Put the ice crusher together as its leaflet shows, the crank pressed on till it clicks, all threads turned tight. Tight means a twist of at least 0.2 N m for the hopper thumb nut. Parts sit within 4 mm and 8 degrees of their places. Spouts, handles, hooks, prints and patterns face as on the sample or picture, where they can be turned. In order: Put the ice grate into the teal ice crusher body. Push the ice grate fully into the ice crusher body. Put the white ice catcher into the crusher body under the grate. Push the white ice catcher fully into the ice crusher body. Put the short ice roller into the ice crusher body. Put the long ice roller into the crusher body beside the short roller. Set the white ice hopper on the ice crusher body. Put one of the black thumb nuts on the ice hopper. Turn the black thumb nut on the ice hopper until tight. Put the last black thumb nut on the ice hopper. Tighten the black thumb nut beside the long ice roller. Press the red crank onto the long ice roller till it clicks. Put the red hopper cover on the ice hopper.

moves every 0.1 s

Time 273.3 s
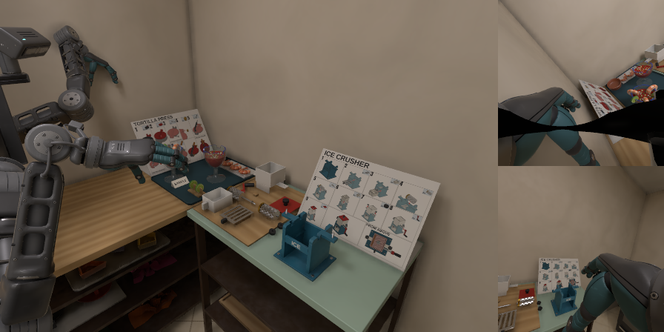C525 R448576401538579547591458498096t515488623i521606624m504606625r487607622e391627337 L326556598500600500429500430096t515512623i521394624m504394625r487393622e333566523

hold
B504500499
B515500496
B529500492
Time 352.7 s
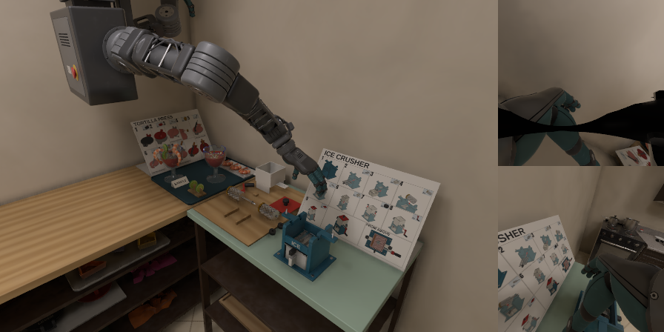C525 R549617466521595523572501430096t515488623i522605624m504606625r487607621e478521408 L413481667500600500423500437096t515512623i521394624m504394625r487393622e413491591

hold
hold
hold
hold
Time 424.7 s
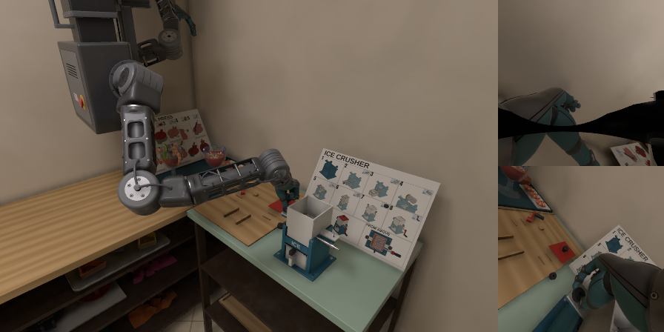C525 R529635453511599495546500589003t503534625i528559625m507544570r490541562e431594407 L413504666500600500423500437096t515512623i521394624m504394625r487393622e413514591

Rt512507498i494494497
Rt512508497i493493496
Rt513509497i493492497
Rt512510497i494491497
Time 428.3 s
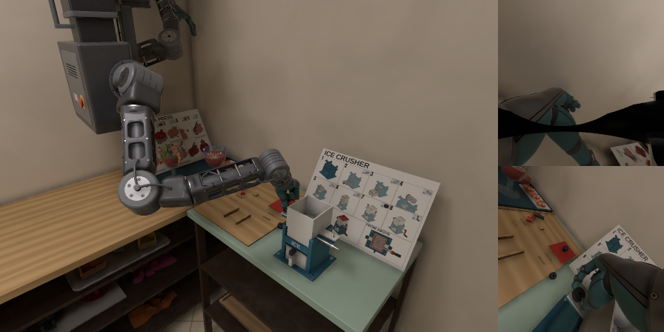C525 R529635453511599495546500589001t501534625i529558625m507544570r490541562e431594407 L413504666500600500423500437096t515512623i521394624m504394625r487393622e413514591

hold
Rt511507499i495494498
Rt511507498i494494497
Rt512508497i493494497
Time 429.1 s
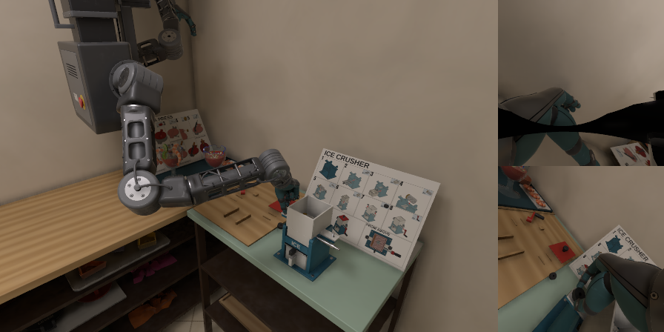C525 R529636453511599495546500589009t512529625i518564625m507544570r490541562e431594407 L413504666500600500423500437096t515512623i521394624m504394625r487393622e413514591

Rt504499500i497501500
Rt502496500i498504500
Rt502495500i499505500
Rt498497499i503503499
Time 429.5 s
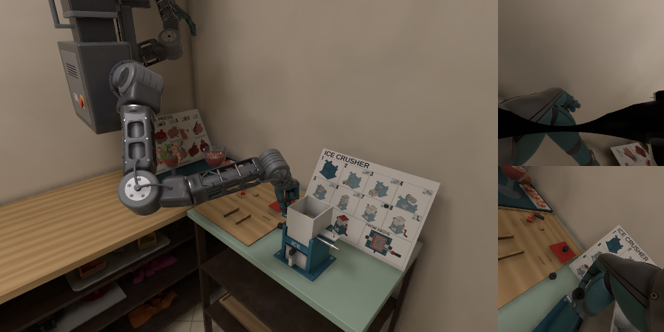C525 R529635453511599495546500589015t516526625i515568625m507544570r490541562e431594407 L413504666500600500423500437096t515512623i521394624m504394625r487393622e413514591

Rt490500500i509500500
Rt484505500i514496500
Rt485508500i514493500
Rt493509499i508492499
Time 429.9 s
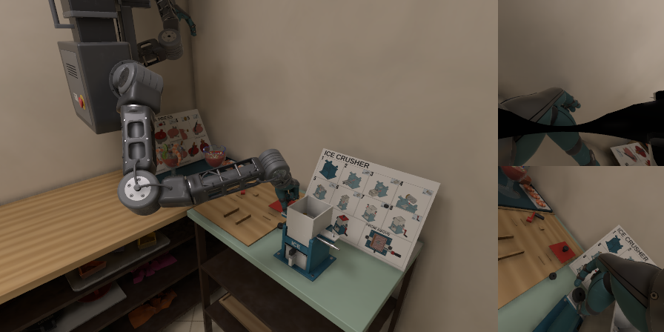C525 R529636453511599495546500589011t501529625i529566625m507544570r490541562e431594407 L413504666500600500423500437096t515512623i521394624m504394625r487393622e413514591

Rt502510499i500490498
Rt508511499i494489497
Rt509511499i493489497
Rt510507500i495494498
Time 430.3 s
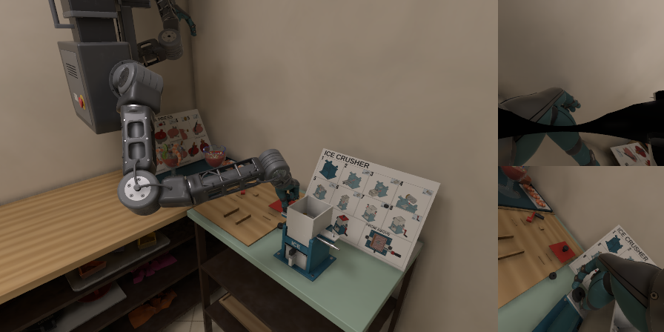C525 R529636453511599495546500589001t501535624i529557624m507544570r490541562e431594407 L413504666500600500423500437096t515512623i521394624m504394625r487393622e413514591

Ri495494498
Rt511507499i495495498
Rt511507498i494494497
R500501500t512508497i493494497
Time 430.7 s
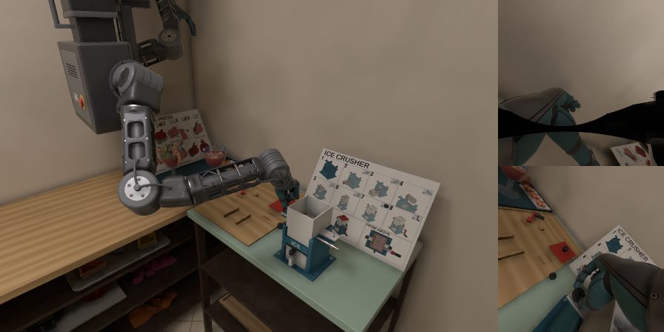C525 R529635453511599495546500589005t505532625i525561625m507544570r490541562e431594407 L413504666500600500423500437096t515512623i521394624m504394625r487393622e413514591

Rt512509497i493493497
Rt512510497i494491497
Rt510511497
Rt509512497
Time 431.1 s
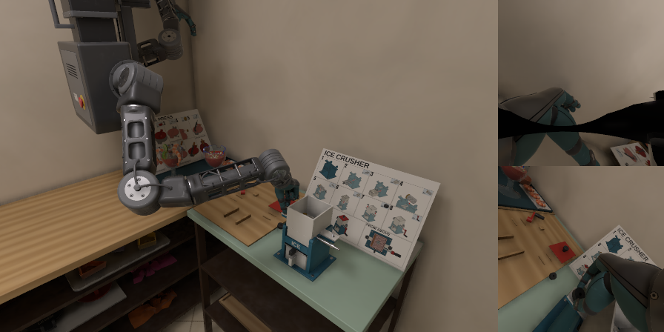C525 R529636453511599495546500589010t513530625i516565625m507544570r490541562e431594407 L413504666500600500423500437096t515512623i521394624m504394625r487393622e413514591

Rt504497500i499502500
Rt503495500i499505500
Rt499495500i500504500
Rt492498500i506502500
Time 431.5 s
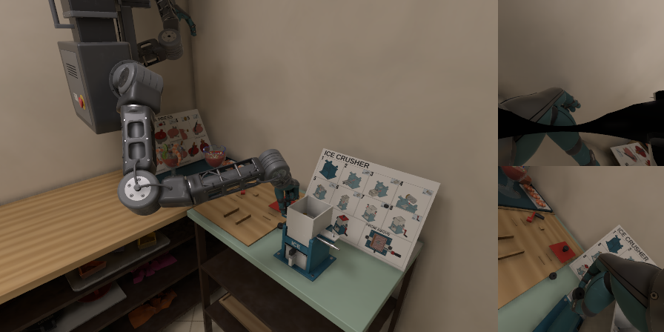C525 R529636453511599495546500589016t517526625i515569625m507544570r490541562e431594407 L413504666500600500423500437096t515512623i521394624m504394625r487393622e413514591

Rt486502500i513497500
Rt484507500i515493500
Rt489508499i511492499
Rt498510499i503492498
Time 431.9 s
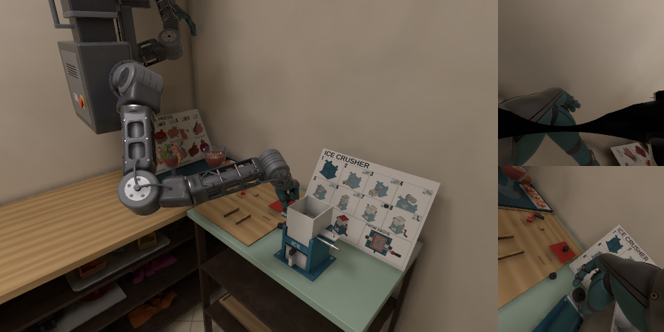C525 R529636453511599495546500589008t500530625i531563625m507544570r490541562e431594407 L413504666500600500423500437096t515512623i521394624m504394625r487393622e413514591

Rt506511499i496490498
Rt509511499i493489497
Rt510507500i495493498
Ri495493498
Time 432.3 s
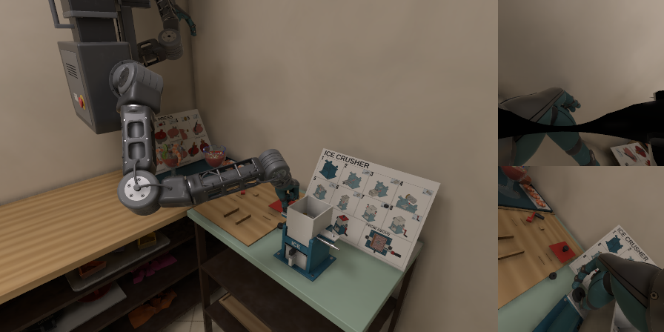C525 R529636453511599495546500589001t502535625i529558625m507544570r490541562e431594407 L413504666500600500423500437096t515512623i521394624m504394625r487393622e413514591

Rt510507499i494494498
Rt511507498i494494497
Rt512507498i493493497
Rt513508497i494493496
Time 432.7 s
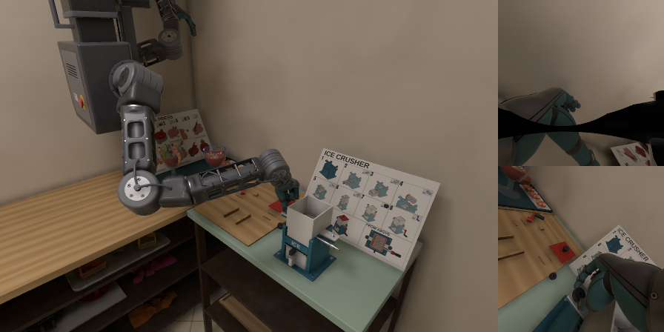C525 R529636453511599495546500589006t505532625i524562625m507544570r490541562e431594407 L413504666500600500423500437096t515512623i521394624m504394625r487393622e413514591

Rt513510497i494492497
Rt512511497i495490497
hold
Rt504499500i497501500
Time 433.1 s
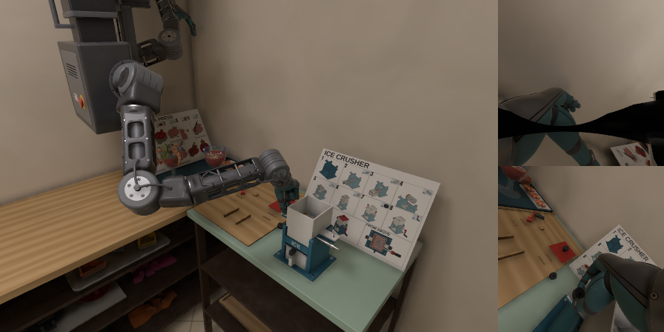C525 R529636453511599495546500589010t516529625i516565625m507544570r490541562e431594407 L413504666500600500423500437096t515512623i521394624m504394625r487393622e413514591

Rt501496499i498503499
Rt500495499i499504499
Rt495497500i504502500
Rt489500500i511499500
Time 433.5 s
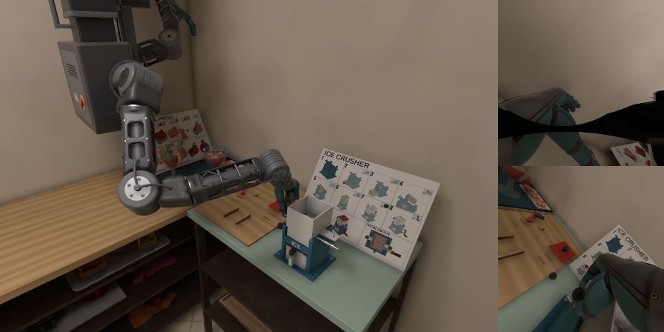C525 R529636453511599495546500589016t516525624i516569625m507544570r490541562e431594407 L413504666500600500423500437096t515512623i521394624m504394625r487393622e413514591

Rt484505500i515495500
Rt485508500i513493500
Rt494509500i506492499
Rt503511499i498490498
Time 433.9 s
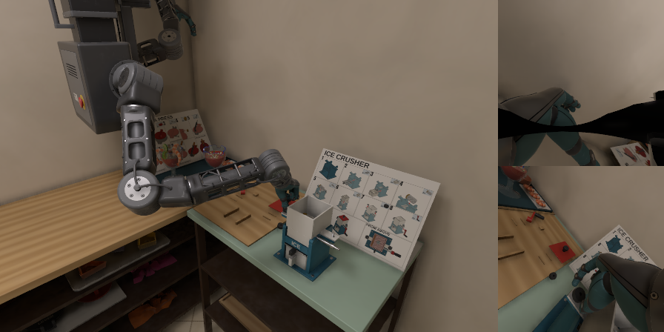C525 R529636453511599495546500589007t498531625i532562625m507544570r490541562e431594407 L413504666500600500423500437096t515512623i521394624m504394625r487393622e413514591

Rt509512499i493488497
Rt511508500
Ri495493498
Rt511507499i496494498
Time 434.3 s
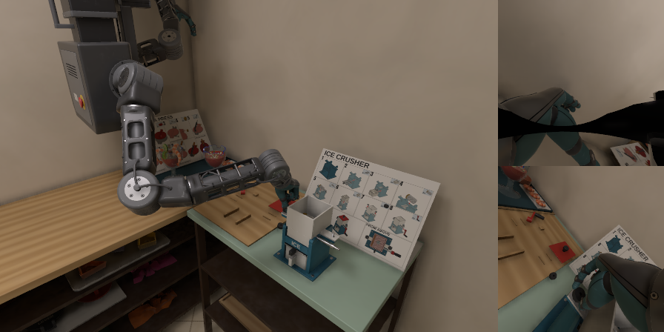C525 R529636453511599495546500589002t502534625i528558624m507544570r490541562e431594407 L413504666500600500423500437096t515512623i521394624m504394625r487393622e413514591

Rt511508498i495494497
Rt512508497i494494497
Rt512509497i493494497
Rt512510497i493493497
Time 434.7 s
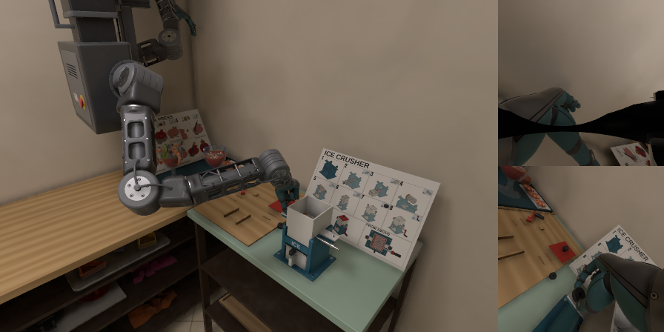C525 R529636453511599495546500589008t508530625i523562625m507544570r490541562e431594407 L413504666500600500423500437096t515512623i521394624m504394625r487393622e413514591

Rt511511497i494491497
Rt509511497i496490497
Rt505499500i497501500
Rt503497500i498503500
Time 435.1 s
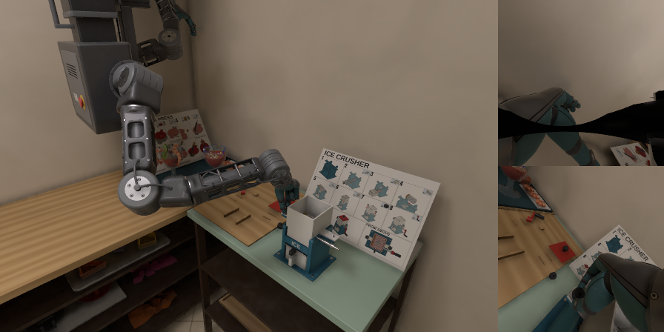C525 R529636453511599495546500589010t515529625i516565625m507544570r490541562e431594407 L413504666500600500423500437096t515512623i521394624m504394625r487393622e413514591

Rt502495500i499505500
Rt498496500i501503500
Rt491499500i508501500
Rt485504500i514496500
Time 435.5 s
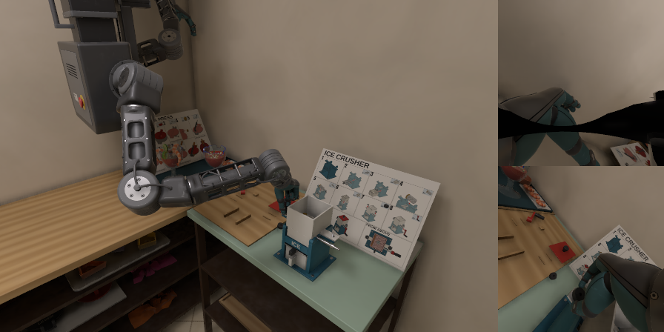C525 R529636453511599495546500589017t514525625i517569625m507544570r490541562e431594407 L413504666500600500423500437096t515512623i521394624m504394625r487393622e413514591

Rt484508499i515493499
Rt491509499i509492499
Rt500509500i501491499
Rt507511500i495489498
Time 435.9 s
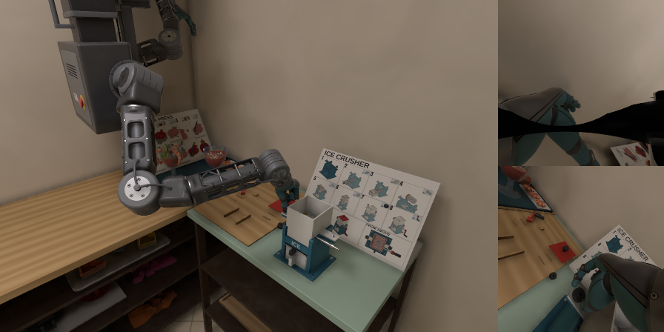C525 R529636453511599495546500589004t500534624i531560625m507544570r490541562e431594407 L413504666500600500423500437096t515512623i521394624m504394625r487393622e413514591

Rt509511499i493489497
Rt510507500i495493498
Rt510506499i495494498
Rt511506498i495494497
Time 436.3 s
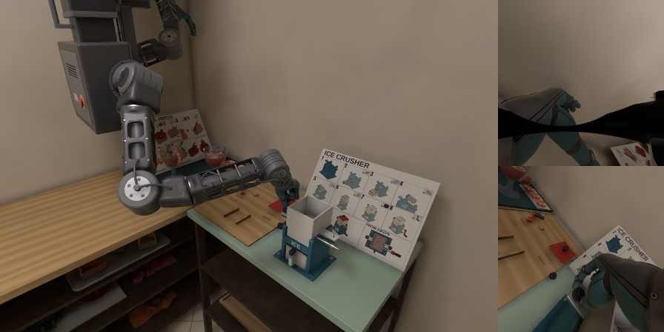C525 R529636453511599495546500589001t502535625i528558625m507544570r490541562e431594407 L413504666500600500423500437096t515512623i521394624m504394625r487393622e413514591

Rt511507498i494494497
Rt512508498i494494497
Rt512509497i493493497
Rt512510497i494492497
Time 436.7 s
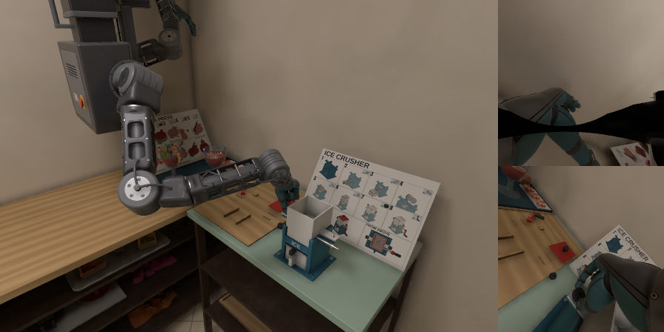C525 R529636453511599495546500589008t508531625i522563625m507544570r490541562e431594407 L413504666500600500423500437096t515512623i521394624m504394625r487393622e413514591

Rt511511497i495490497
hold
Rt504498500i497502500
Rt503495500i499504500
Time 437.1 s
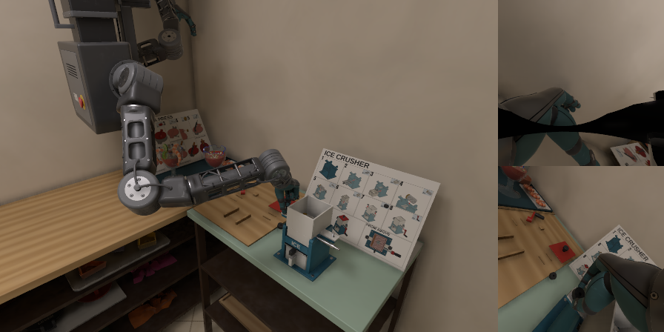C525 R529636453511599495546500589010t515530625i516565625m507544570r490541562e431594407 L413504666500600500423500437096t515512623i521394624m504394625r487393622e413514591

Rt501495499i500504499
Rt494497499i505502499
Rt487501500i512499500
Rt483506500i515494500
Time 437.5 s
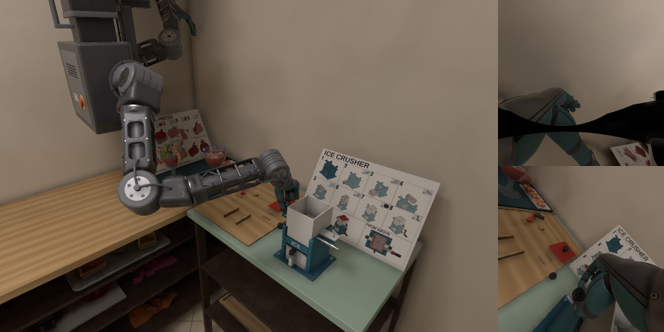C525 R529636453511599495546500589016t513525624i518569625m507544570r490541562e431594407 L413504666500600500423500437096t515512623i521394624m504394625r487393622e413514591

Rt488509500i512492500
Rt496509500i504491499
Rt505511499i497490498
Rt509511499i493489497
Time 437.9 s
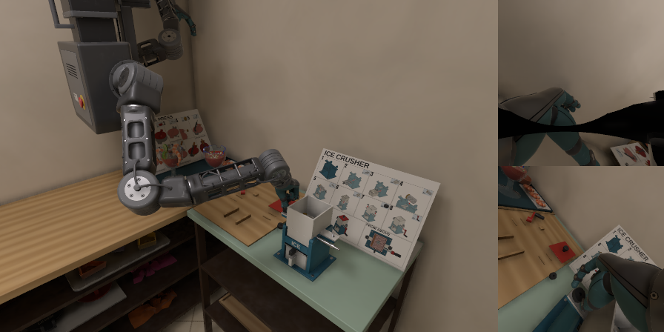C525 R529636453511599495546500589002t500534625i530559624m507544570r490541562e431594407 L413504666500600500423500437096t515512623i521394624m504394625r487393622e413514591

Rt510507500i494492498
Ri495493498
Rt510507499i495493497
Rt511507498i495494497
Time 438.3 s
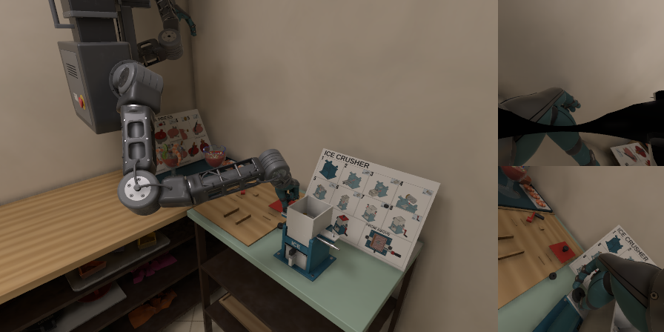C525 R529636453511599495546500589003t503534625i527559625m507544570r490541562e431594407 L413504666500600500423500437096t515512623i521394624m504394625r487393622e413514591

Rt512507498i494494497
Rt513508497i493493497
Rt513509497i493492497
Rt512511497i494490497
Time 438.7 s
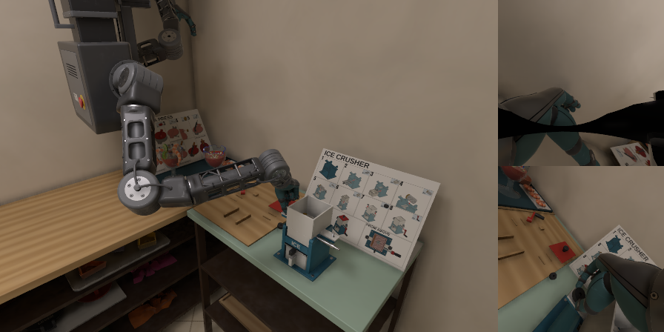C525 R529636453511599495546500589009t510530625i520564625m507544570r490541562e431594407 L413504666500600500423500437096t515512623i521394624m504394625r487393622e413514591

hold
Rt504500500i497500500
Rt502497500i499503500
Rt500495499i499504499
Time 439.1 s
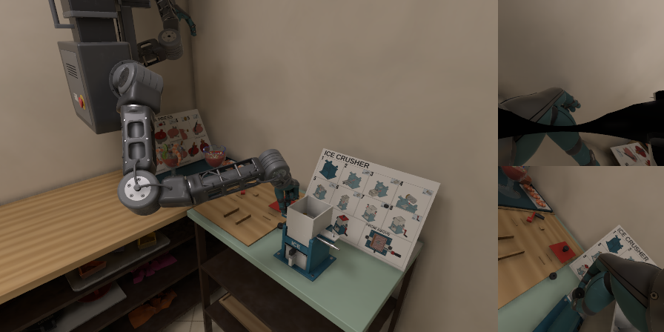C525 R529636453511599495546500589012t517528625i515567626m507544570r490541562e431594407 L413504666500600500423500437096t515512623i521394624m504394625r487393622e413514591

Rt497496499i503503499
Rt489499500i509500500
Rt484504500i514496500
Rt484508500i514492500
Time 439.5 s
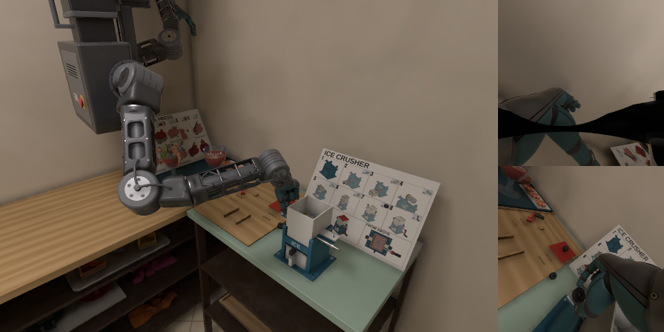C525 R529636453511599495546500589017t510525625i521569625m507544570r490541562e431594407 L413504666500600500423500437096t515512623i521394624m504394625r487393622e413514591

Rt492509500i508492500
Rt502511500i500491499
Rt508512499i494489497
Rt509511499i493489497
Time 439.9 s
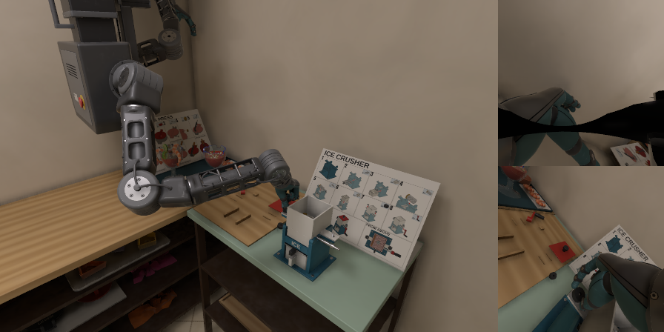C525 R529636453511599495546500589001t501535625i530558625m507544570r490541562e431594407 L413504666500600500423500437096t515512623i521394624m504394625r487393622e413514591

Rt510507500i495493498
Rt511506499
Rt512507498i495494497
Rt512508498i494494497
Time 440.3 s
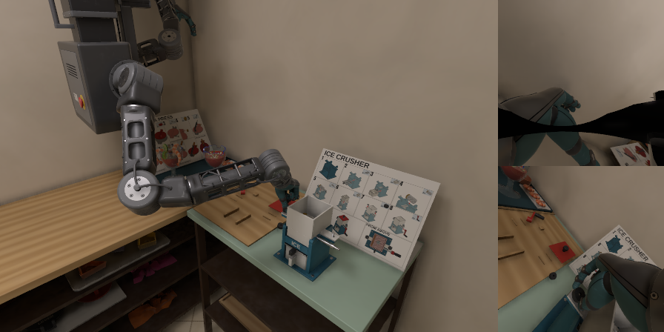C525 R529636453511599495546500589004t503532625i527559625m507544570r490541562e431594407 L413504666500600500423500437096t515512623i521394624m504394625r487393622e413514591

Rt512509497i493494496
Rt512509497i493493497
Rt512510497i494491497
Rt510511497i495490497
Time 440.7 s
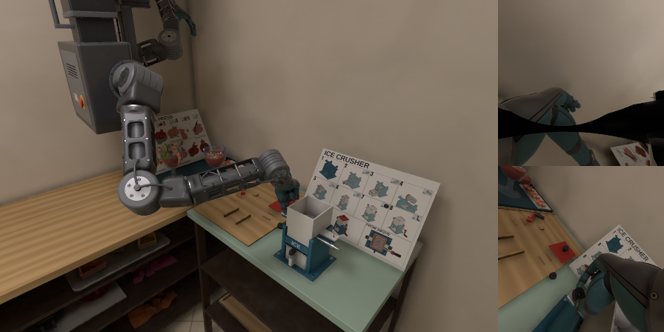C525 R529636453511599495546500589009t512530625i519564625m507544570r490541562e431594407 L413504666500600500423500437096t515512623i521394624m504394625r487393622e413514591

hold
Rt503497500i498502500
Rt501495500i499505500
Rt500495500i501504500
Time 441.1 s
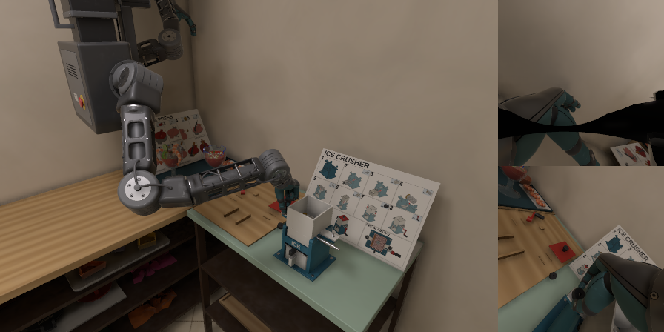C525 R529636453511599495546500589013t516527625i515567625m507544570r490541562e431594407 L413504666500600500423500437096t515512623i521394624m504394625r487393622e413514591

Rt493498500i507502500
Rt486502500i513498500
Rt484507500i515494500
Rt489508499i511492499
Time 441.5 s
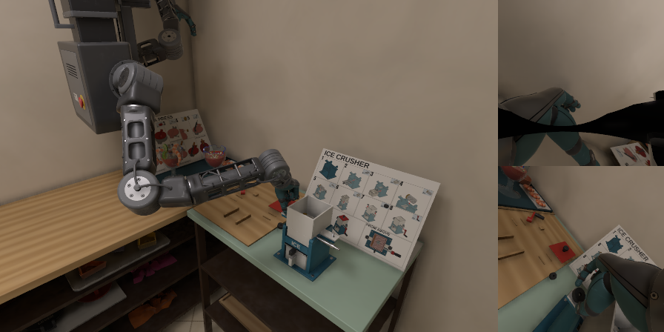C525 R529636453511599495546500589013t504527625i527567626m507544570r490541562e431594407 L413504666500600500423500437096t515512623i521394624m504394625r487393622e413514591

Rt498510500i503491499
Rt506511499i496489498
Rt509512499i493489497
Rt510507499i495493498
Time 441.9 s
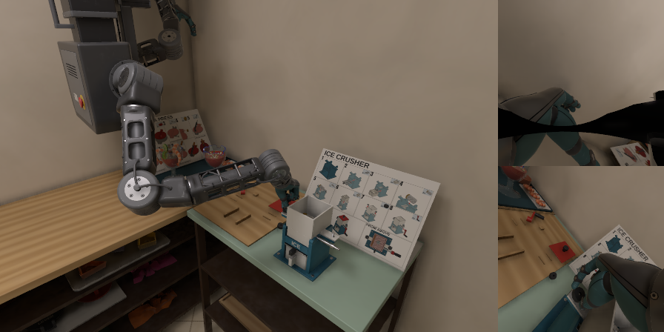C525 R529636453511599495546500589000t501535625i529558625m507544570r490541562e431594407 L413504666500600500423500437096t515512623i521394624m504394625r487393622e413514591

Ri495494497
Rt511506499i495494497
Rt511507498i494494497
Rt512507497i493494497
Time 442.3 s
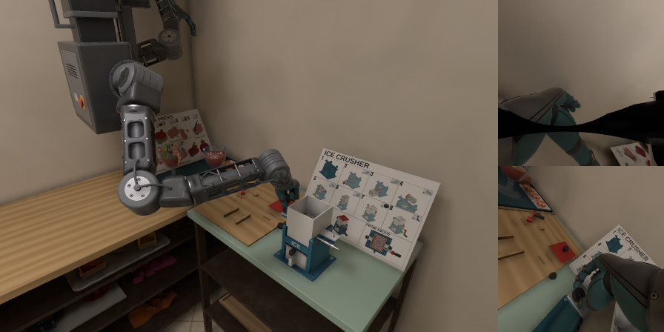C525 R529636453511599495546500589004t504533625i526560625m507544570r490541562e431594407 L413504666500600500423500437096t515512623i521394624m504394625r487393622e413514591

Rt512508497i493493497
R500500500t512509497i494492497
Rt511511497i495490497
Ri497490497
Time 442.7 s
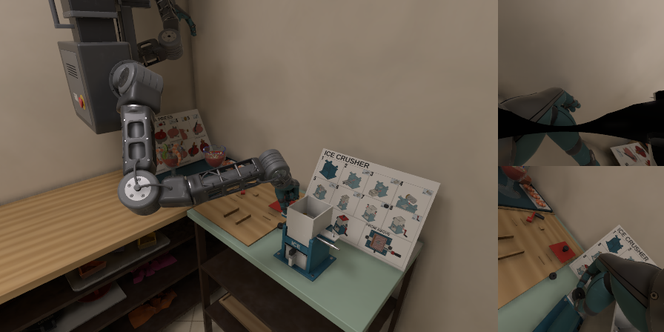C525 R529636453511599495546500589010t512529625i518564625m507544570r490541562e431594407 L413504666500600500423500437096t515512623i521394624m504394625r487393622e413514591

Rt504499500i497501500
Rt503496500i499504500
Rt501495500i499504500
Rt496497500i504503500
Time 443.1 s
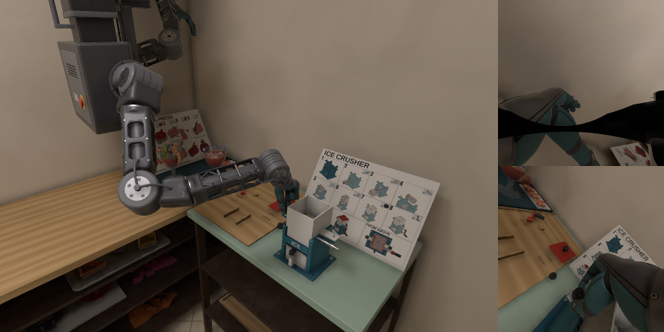C525 R529636453511599495546500589015t517526625i515568625m507544570r490541562e431594407 L413504666500600500423500437096t515512623i521394624m504394625r487393622e413514591

Rt489500500i511499500
Rt484505500i515495500
Rt485508500i513492500
Rt494509500i506492499
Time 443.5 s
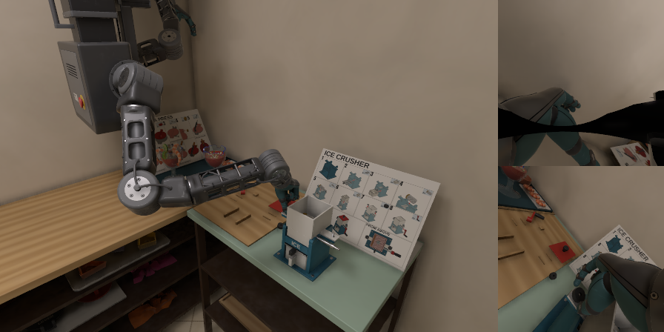C525 R529636453511599495546500589011t501528625i530565626m507544570r490541562e431594407 L413504666500600500423500437096t515512623i521394624m504394625r487393622e413514591

Rt503511499i498490498
Rt509512499i493489497
Rt510508500
Rt510507500
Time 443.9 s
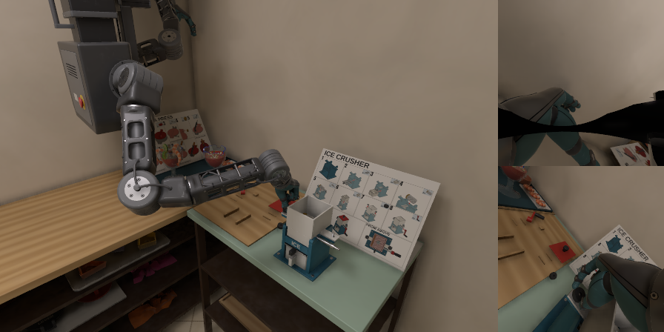C525 R529636453511599495546500589002t501535625i528559625m507544570r490541562e431594407 L413504666500600500423500437096t515512623i521394624m504394625r487393622e413514591

Rt510507499i495493497
Rt511507498i494493497
Rt512507498i493493497
Rt513508497i494493496
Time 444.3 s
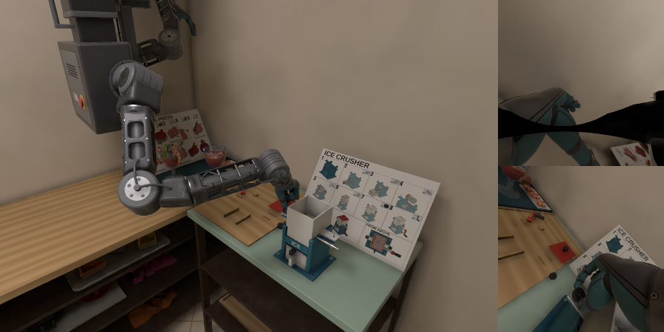C525 R529636453511599495546500589006t504532625i524562625m507544570r490541562e431594407 L413504666500600500423500437096t515512623i521394624m504394625r487393622e413514591

Rt513509497i494492497
Rt512511497i495490497
Rt510512497i496489497
R500500500t504500499i496500499
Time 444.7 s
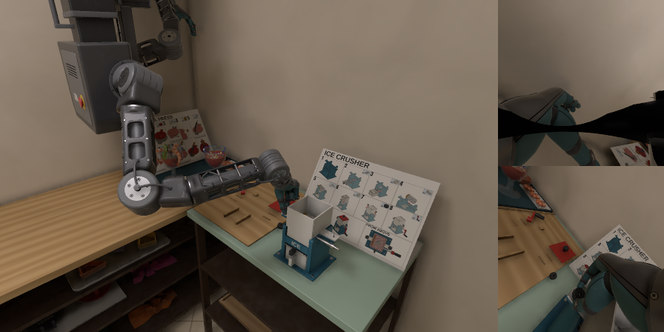C525 R529636453511599495546500589010t515529625i517565626m507544570r490541562e431594407 L413504666500600500423500437096t515512623i521394624m504394625r487393622e413514591

Rt502497499i498502499
Rt502495499i499504499
Rt499497500i502503500
Rt491499500i508501500
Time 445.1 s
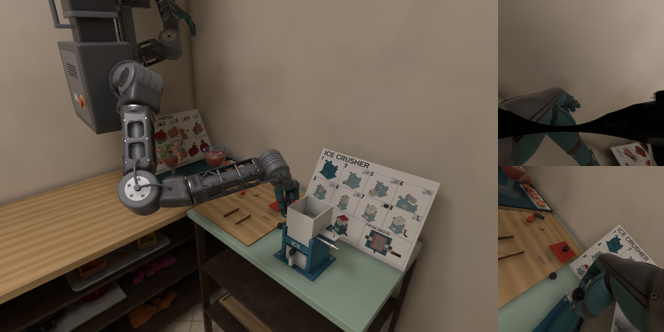C525 R529636453511599495546500589016t517525624i515569625m507544570r490541562e431594407 L413504666500600500423500437096t515512623i521394624m504394625r487393622e413514591

Rt485504500i514496500
Rt484508500i515493500
Rt490509500i509492500
Rt499510500i500491499
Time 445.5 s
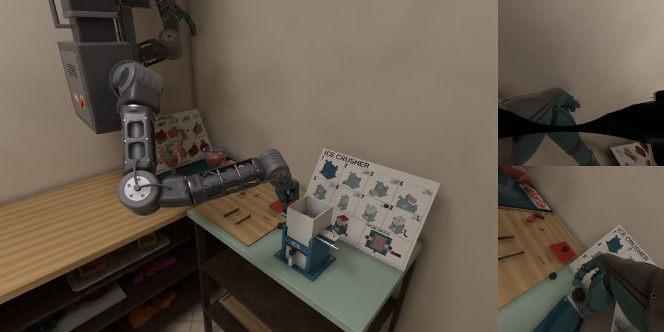C525 R529636453511599495546500589008t499531625i532563625m507544570r490541562e431594407 L413504666500600500423500437096t515512623i521394624m504394625r487393622e413514591

Rt507511499i495489497
Rt509511499i493489497
Rt510507500i495493498
Rt510507499i495494498
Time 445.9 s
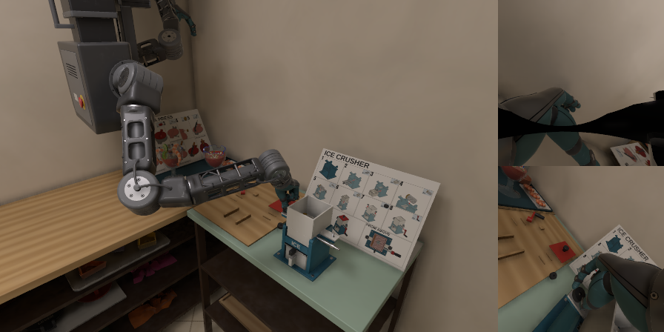C525 R529636453511599495546500589002t501534625i528558625m507544570r490541562e431594407 L413504666500600500423500437096t515512623i521394624m504394625r487393622e413514591

Rt511507499i495494498
Rt512508498i494494497
Rt512508498i493494497
Rt512509497i493493497
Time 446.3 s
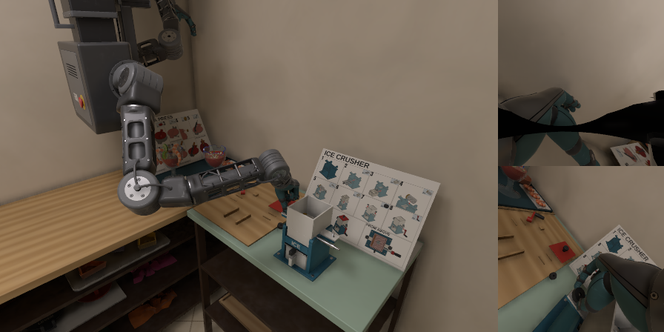C525 R529636453511599495546500589006t505531625i524561625m507544570r490541562e431594407 L413504666500600500423500437096t515512623i521394624m504394625r487393622e413514591

Rt511510497i494491497
Rt510511497i496490497
Rt508512497
Rt503498500i498502500
